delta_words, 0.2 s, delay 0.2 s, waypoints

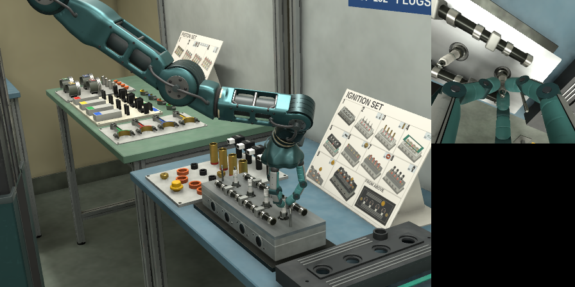R 126 602 1312, 0 100 0, 46 0 -89, 9, tips 0 -13 151, 10 6 151, -11 6 151. Base. Camera 715, -2 33 95, 100 6 0

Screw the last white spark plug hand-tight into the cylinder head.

R left 1 ccw 9 close 5t500503499i496498498m505497498
